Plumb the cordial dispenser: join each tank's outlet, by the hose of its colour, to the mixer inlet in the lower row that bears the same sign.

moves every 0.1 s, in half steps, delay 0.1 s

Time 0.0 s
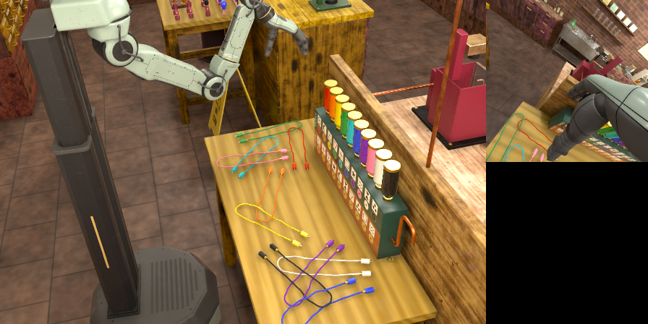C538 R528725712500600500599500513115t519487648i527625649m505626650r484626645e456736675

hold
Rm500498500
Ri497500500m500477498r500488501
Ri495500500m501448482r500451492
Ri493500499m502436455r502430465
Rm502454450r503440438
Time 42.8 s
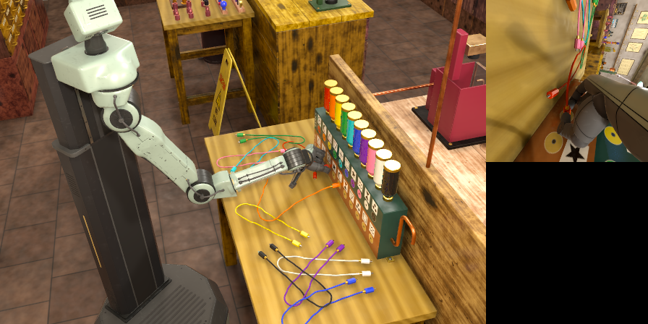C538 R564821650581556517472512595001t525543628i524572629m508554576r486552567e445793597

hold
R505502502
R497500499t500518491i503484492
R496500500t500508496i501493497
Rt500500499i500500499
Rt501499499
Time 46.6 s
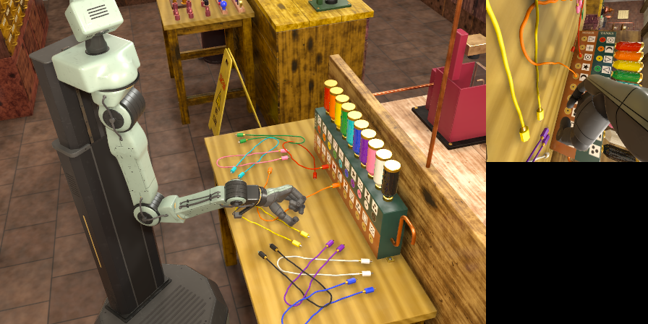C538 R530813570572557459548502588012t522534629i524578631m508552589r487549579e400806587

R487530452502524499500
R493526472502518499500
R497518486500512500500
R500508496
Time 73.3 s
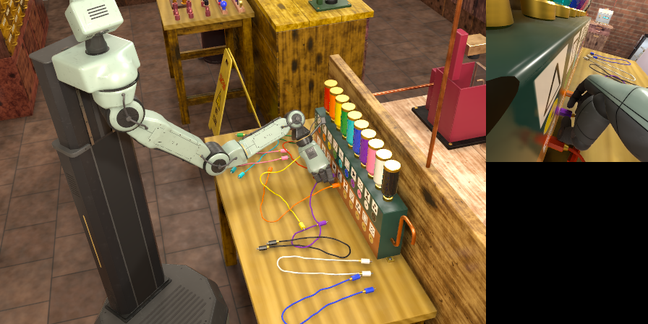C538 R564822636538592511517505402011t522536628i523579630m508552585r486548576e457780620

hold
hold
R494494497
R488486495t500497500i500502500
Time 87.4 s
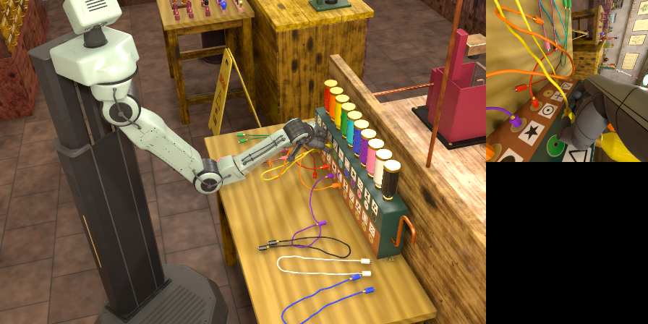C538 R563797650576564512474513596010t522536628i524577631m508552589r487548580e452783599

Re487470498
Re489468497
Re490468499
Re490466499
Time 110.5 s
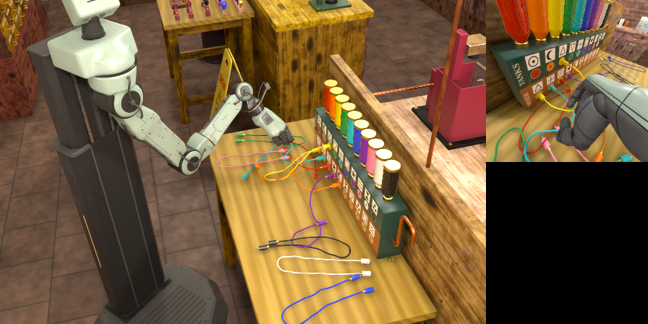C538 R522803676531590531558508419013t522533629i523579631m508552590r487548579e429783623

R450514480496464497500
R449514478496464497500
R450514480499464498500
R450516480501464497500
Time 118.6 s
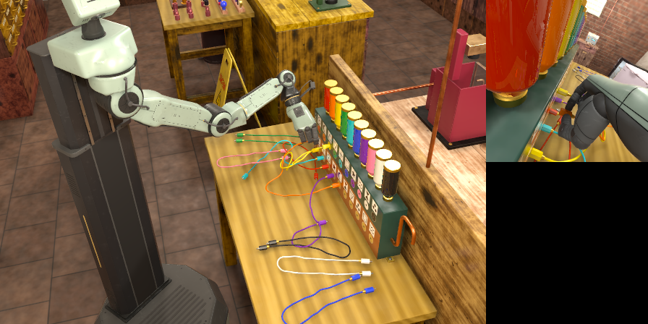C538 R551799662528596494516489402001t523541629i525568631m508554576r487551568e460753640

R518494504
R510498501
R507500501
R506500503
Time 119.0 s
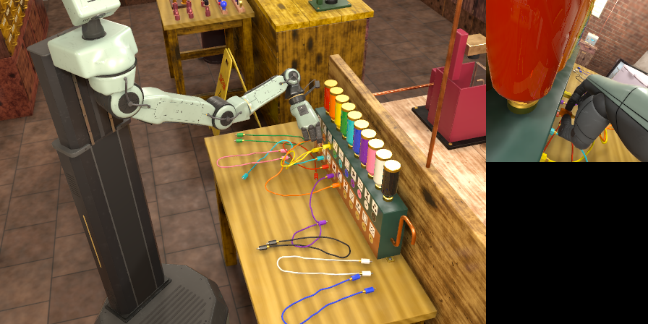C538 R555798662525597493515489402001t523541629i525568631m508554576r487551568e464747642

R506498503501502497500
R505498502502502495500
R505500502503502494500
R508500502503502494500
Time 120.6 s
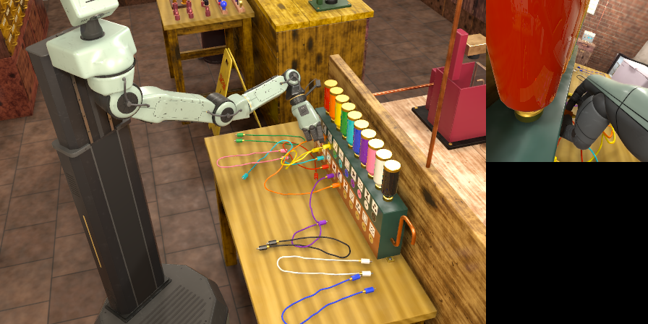C538 R558798663533594494510490401001t521541629i524568631m508554576r487551568e464745643

R498500501t499500500i500501500
Rt499499500
R499500498
Rt499499499i500500499
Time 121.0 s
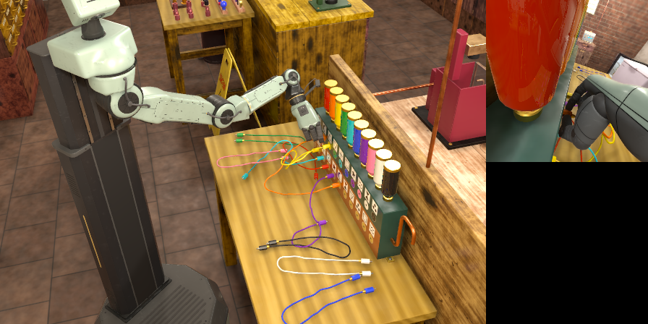C538 R557798663533594494510490401003t521540629i524570632m508554576r487551568e464746643

Rt499497499i500503499
Rt500493500i499509499m500499504r500499503
Rt501492501m500499508r500498507
Rt501497501i499505500m500498509r500497508
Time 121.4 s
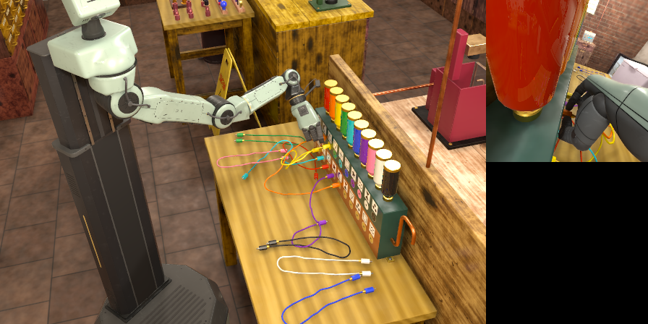C538 R557798663533594494510490401008t520536628i524573631m508553577r487551568e464746643

Rt501502500i500501500m500500507r500498508
Ri500499500m500500505
Rm500501504r500500503
Rt501501500
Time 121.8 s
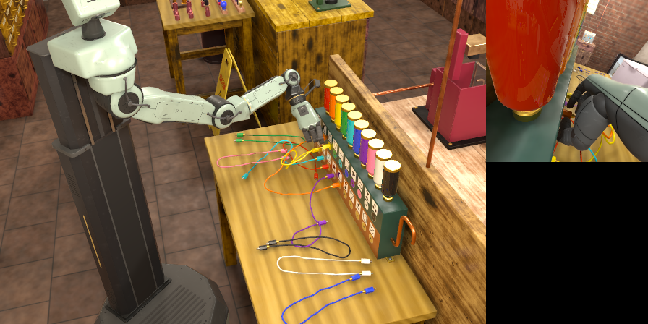C538 R557798663533594494510490401012t522534629i523578631m508552587r487548578e464747643

Rr500500501
R497500499
R487496498
R475494493t500498500i500502500
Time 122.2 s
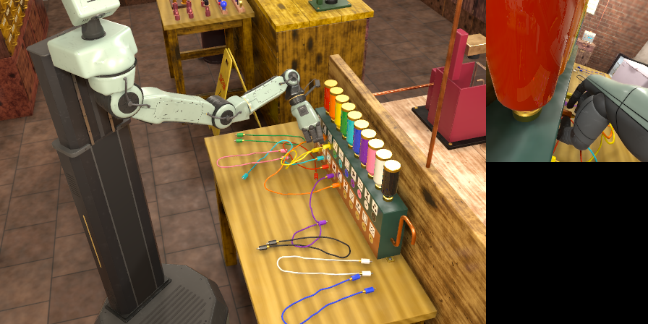C538 R557798663533594494510490401011t522535629i523577631m508553589r487548579e464747643

R467492486
R460490479
R458490471499494503500
R459490463499486507500
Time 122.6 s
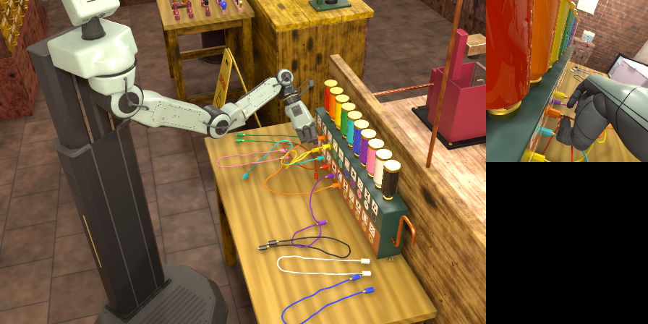C538 R550796660533594494511490401013t522534629i523579631m508553589r487548579e458756639

R464492456498478513500
R468494451496470514500
R472494449496468514500
R477496446494468515500
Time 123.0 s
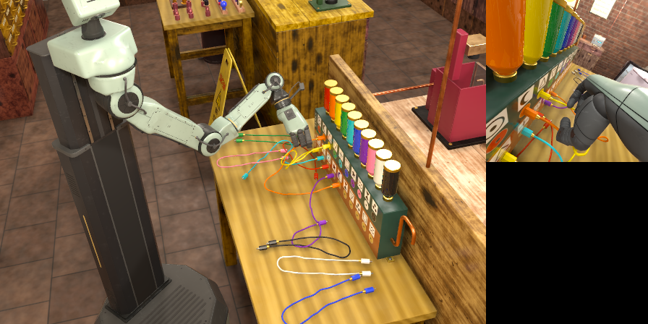C538 R542794651527596498528490404014t522533629i523579631m508553589r487548579e449769630

R482498444494468515500
R487498443494468515500
R488500442492470514500
R490500441492470514500
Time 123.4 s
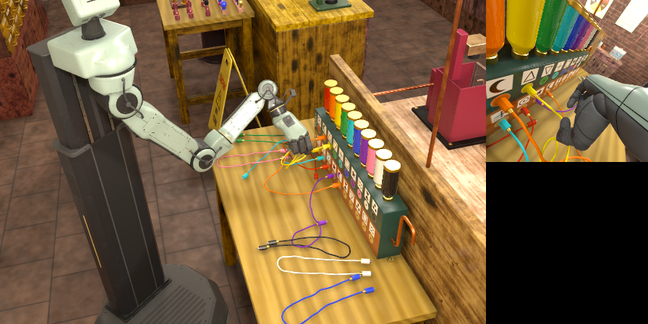C538 R537793639516599500552492415014t522533629i523579631m508553589r487548579e444777620

R495500441491468512500
R497502442491468512500
R497504442488468511500
R500504443488468511500
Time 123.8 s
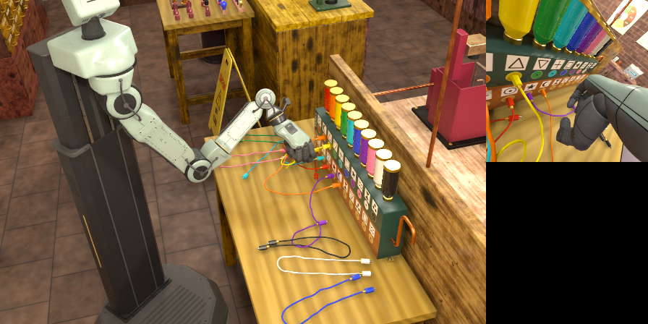C538 R535794626507600496572493431014t522533629i523579631m508553589r487548579e441782611

R502504442490468510500
R503504441489468509500
R506506442486468508500
R507506443486468508500
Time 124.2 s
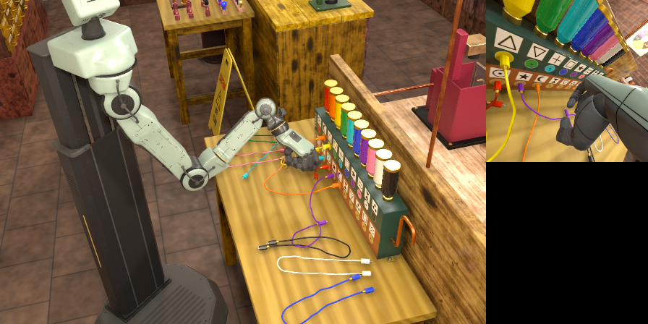C538 R535794612501599488587494452014t522533629i523579631m508553589r487548579e438785604

R507506443487468505500
R509508442486468503500
R510506444486468503500
R510506444486466503500
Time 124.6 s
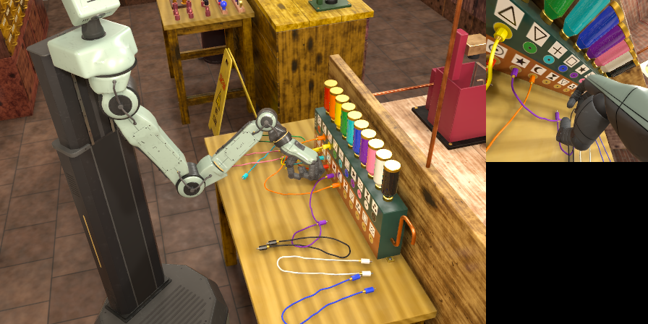C538 R537796599500597477597494476014t522533629i523579631m508553589r487548579e436787598

R512510443485466502500
R514510444485468502500
R515508446484468500500
R515510446484468500500
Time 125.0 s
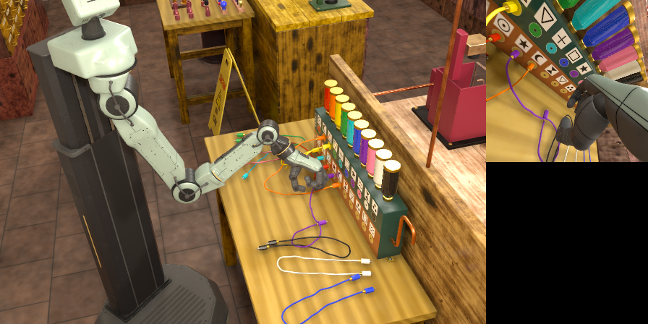C538 R540798586505594467600495502014t522533629i523579631m508553589r487548579e434788592

R515512446486468499500
R516512447485468497500
R516512447484468495500
R519512448485466494500
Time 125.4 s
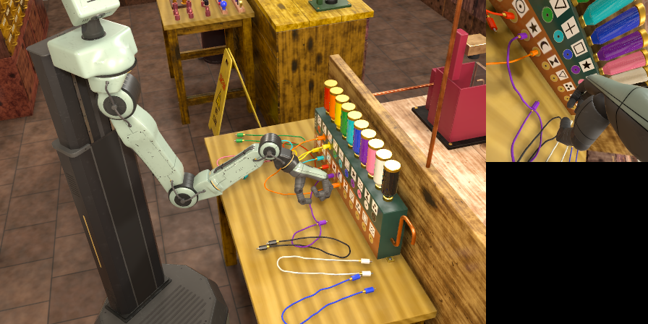C538 R544800574515590458596497527014t522533629i523579631m508553589r487548579e432788587

R521512447485466494500
R522512449485468494500
R522514449487468493500
R523516451488466491500
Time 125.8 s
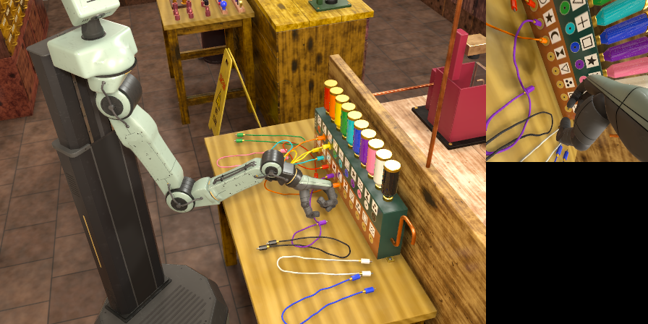C538 R550802562529584454586498551014t522533629i523579631m508553589r487548579e432788582

R525516451488466491500
R525518451488466491500
R526518453488466491500
R530518456489468488500
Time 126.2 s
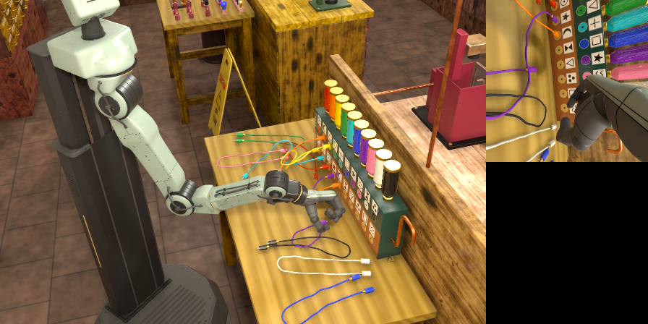C538 R556806551547577457570498572014t522533629i523579631m508553589r487548579e434787576

R531520457490468487500
R534522458490466487500
R537524463490466487500
R537526468492466486500
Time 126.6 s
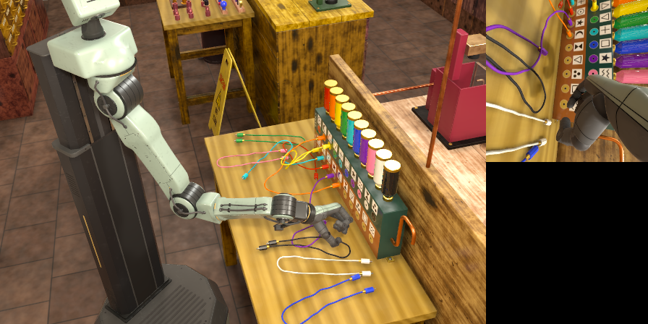C538 R564810542563569465549499587014t522533629i523579631m508553589r487548579e439784569

R535526473493468488500
R535524480494472490500
R535524485496474489500
R534524490497478490500
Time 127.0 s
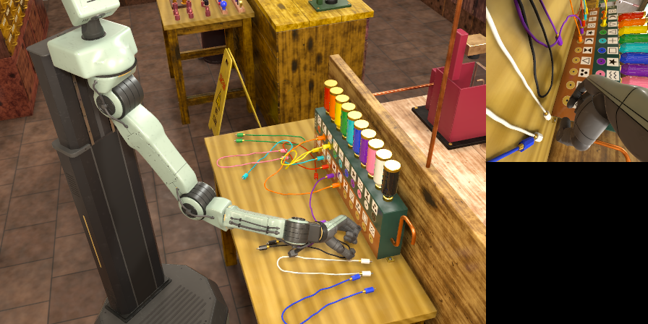C538 R573815537577561479527500596014t522533629i523579631m508553589r487548579e448776560

R529520495497484495500
R523516501498492497500
R513510502
R505506502
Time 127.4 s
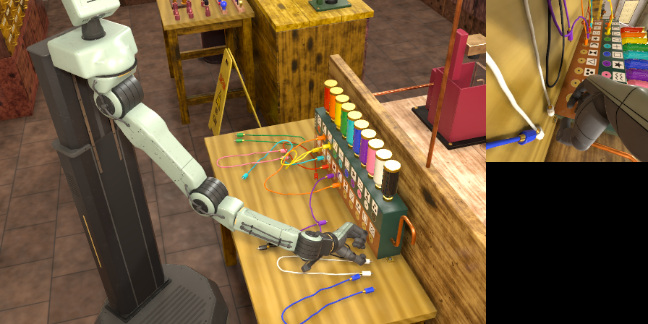C538 R580820536582556488515500599014t522533629i523579631m508553589r487548579e458767553

hold
hold
hold
R502510503
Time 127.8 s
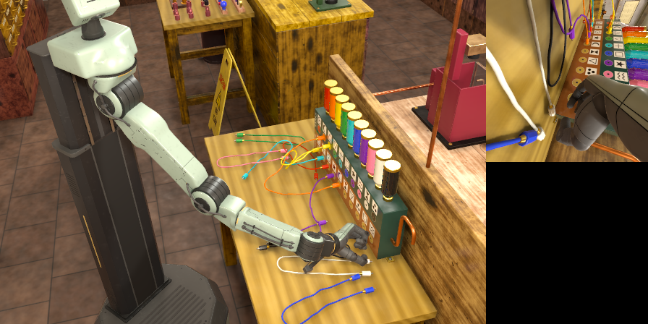C538 R581820536582556487515501599014t522533629i523579631m508553589r487548579e459766553

R505518504
R504522503
R501522502501498502500
R501522502
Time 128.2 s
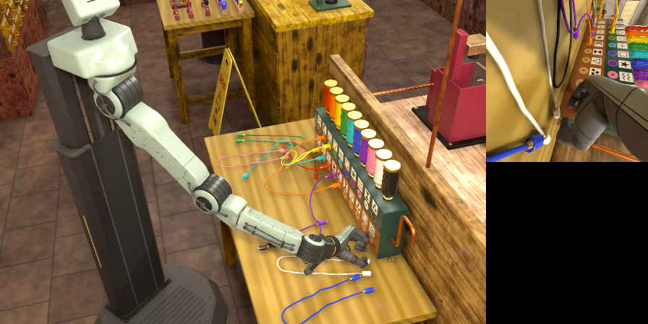C538 R581825537582556488515500599014t522533629i523579631m508553589r487548579e460764553

R501520502500498500500
R499520507500496500500
R502520512500492500500
R501516511
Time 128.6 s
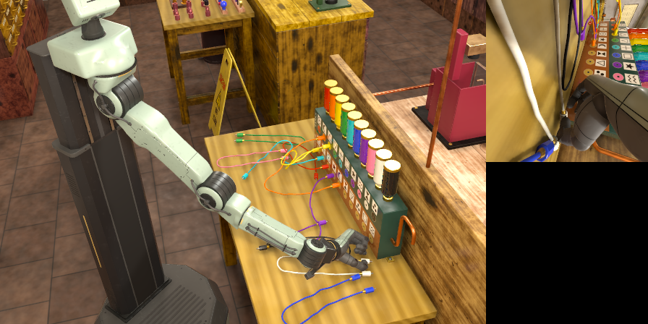C538 R581829538582556490512500599014t522533629i523579631m508553589r487548579e464760551

Rt501500500
R498508505
R501506506i500497500
Ri500495500
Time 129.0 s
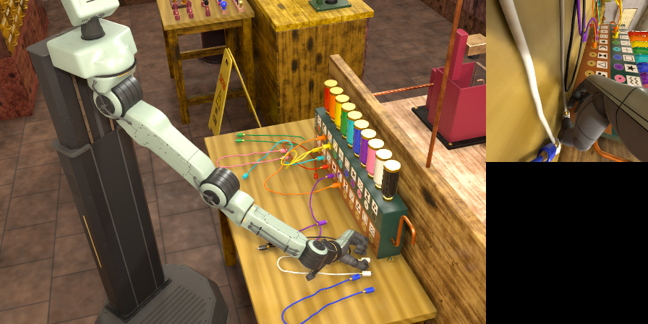C538 R582830539582556491510500599013t520534628i523579631m508553589r487548579e467755549

Ri500495500
Ri501495500
Ri501495500
Ri501495500
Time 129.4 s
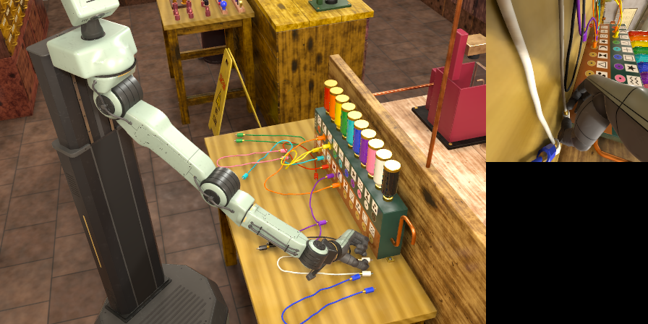C538 R582830539582556491510500599010t520534628i524573631m508553589r487548579e468755549

Ri500495500
Ri500495500
Ri501495500
R498506501i501494500
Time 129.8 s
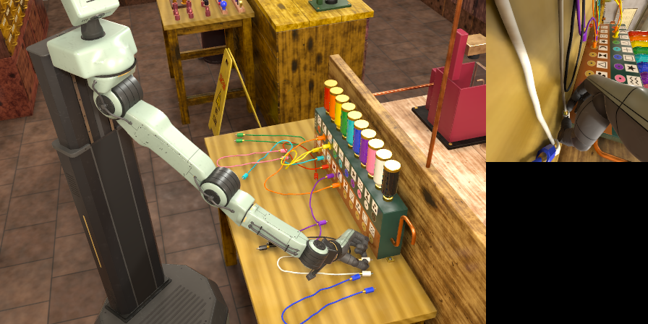C538 R582830539582556492510500600007t520534628i524568631m508553589r487548579e468755549

Rt502503500i501497498
Rt503510497i502492494m500500497r500501497
Rt503517493i503486489m500500496r500500496
Rt504519491i504482487
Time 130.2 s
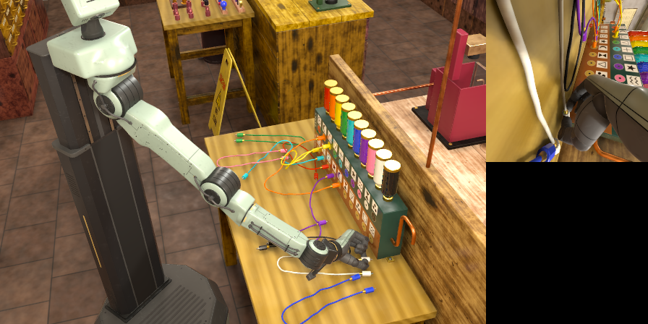C538 R582829539582556492510500600004t521537628i526566631m508553588r487549578e468754549

Rm500500496r500500497
Rm500500496r500500497
Rm500500496r500500497
R498506505m500500496r500501497
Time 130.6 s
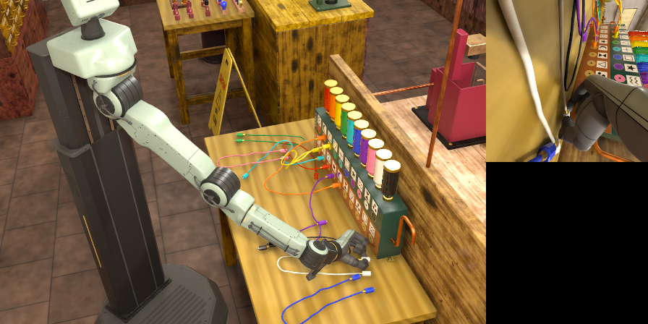C538 R582829538582556492510500600003t520537628i525566631m508553583r487548574e468754549

Rm500500496r500501497
hold
Rm500500497r500501497
hold
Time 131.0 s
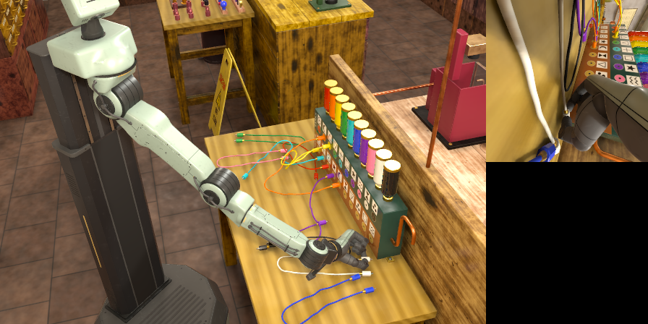C538 R582829539582556492510501600003t521537628i525566631m508553578r487549570e467755549

Rm500501498r500501498
hold
Rr500501499
R500502504
R497488504
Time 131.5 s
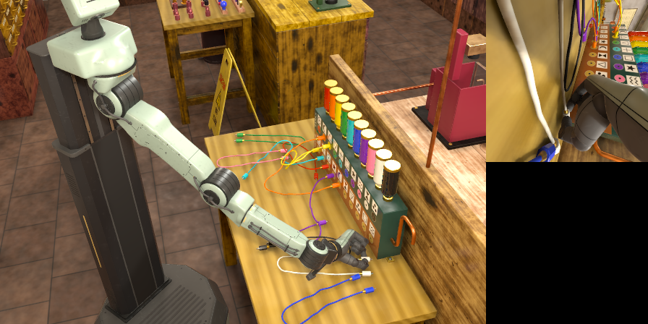C538 R582829539582556492510500600004t521537629i525566631m508554576r487551568e467755549

R497474504
R497458504t502516491i504483488
R495444507502498499500t501512493i503486491m500500499r500501499
R492440511502496499500t500508495i502489493m500501498
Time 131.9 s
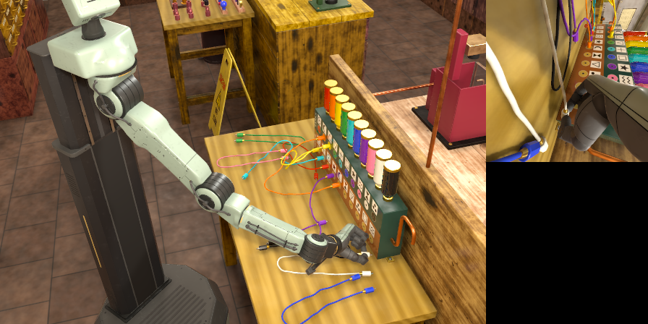C538 R581821540582556493509500600003t522538629i525566631m508554576r487552567e461764553

R488434520504496500500t501509494i503488492m500500499
R484428532506494499500t501512493i503486491
R479426544506492499500t501514492i503483489m500500501
R473430559506492499500t502516491i500482487r500500501
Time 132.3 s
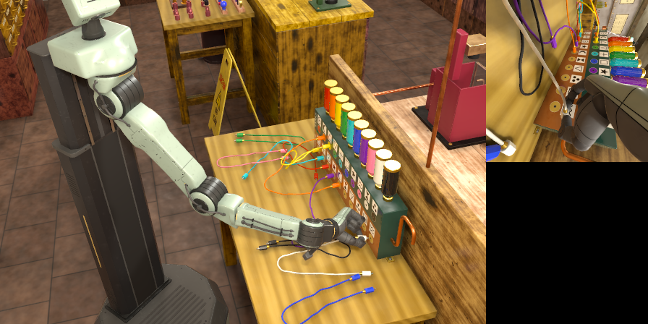C538 R578807545583556497506497600003t521538628i528566631m508554575r487552567e457768556

R468442573506492499500i503480486
R464456582507492501500t502517490
R463470590507490501500
R463486594506490499500
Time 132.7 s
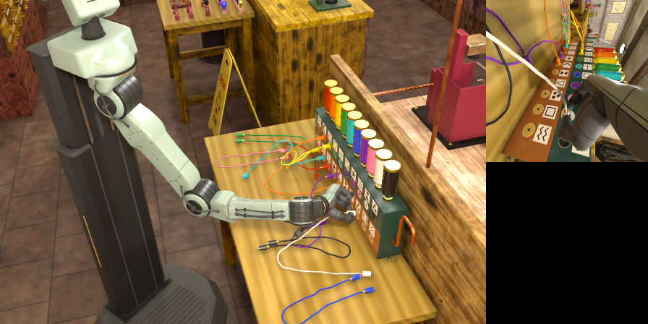C538 R571795562582557504500493600003t522538628i525566631m508554575r487552567e450776563

R466502595507490501500
R469514596507492501500
R475524594507492501500
R482538590507490501500t501514492i503483489r500500499
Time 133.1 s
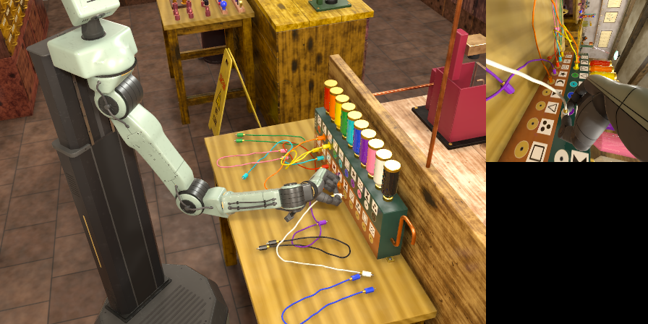C538 R563796583582557511494488599003t522538628i525566631m508554575r487552567e443782572

R491550586507490501500t501511494i503486491
R502564577507492501500t501508495i502488493
R515568563504492500500
R523566545505492502500t501511494i502486491
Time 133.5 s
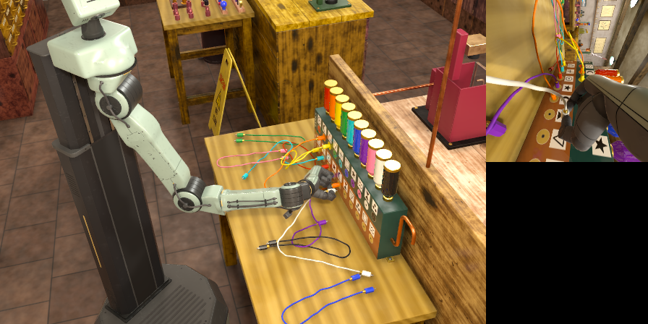C538 R562809602580556519488483598003t521538628i525566631m508554575r487552567e439785578

R525556527505492502500t501513492i503484489r500500501
R522540515504494500500t502515491i503482488
R516524505503496501500t502517490i501481486
R507512501t502516491i502482487
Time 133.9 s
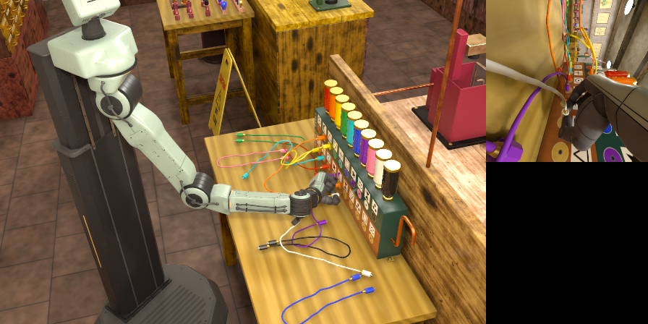C538 R567820608579556525483480596003t521538628i525566631m508554575r487552567e445782579

R503504501t502512493i503485490m500500499r500500499
R500502500500500500500t501507495i502489493m500500498r500500498
Rt501505496i502491494m500500499r500500499
Ri502491494
